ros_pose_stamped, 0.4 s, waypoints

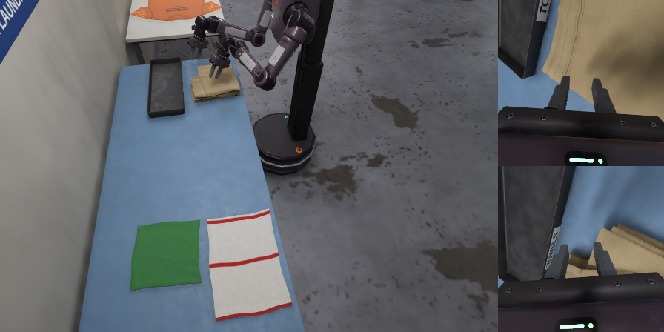R 591 -131 121, 36 10 -93, -84 -40 -37, 37. L 498 69 115, 48 12 -87, -81 -32 -49, 33. Base. Camera 558 1488 1105, -11 -59 -80, -98 19 0
right_pose: {position: {x: 0.5912, y: -0.1310, z: 0.1207}, orientation: {x: -0.828, y: 0.529, z: -0.125, w: 0.141}}
right_gripper: {position: 0.0367}
left_pose: {position: {x: 0.4976, y: 0.0689, z: 0.1150}, orientation: {x: -0.795, y: 0.550, z: -0.168, w: 0.194}}
left_gripper: {position: 0.0329}
base: {forward: 0.0000, left: 0.0000, turn_left: 0.000}

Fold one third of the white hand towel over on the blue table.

right_pose: {position: {x: 0.5916, y: -0.1353, z: 0.1210}, orientation: {x: -0.836, y: 0.517, z: -0.116, w: 0.140}}
right_gripper: {position: 0.0368}
left_pose: {position: {x: 0.4987, y: 0.0573, z: 0.1169}, orientation: {x: -0.810, y: 0.535, z: -0.149, w: 0.185}}
left_gripper: {position: 0.0369}
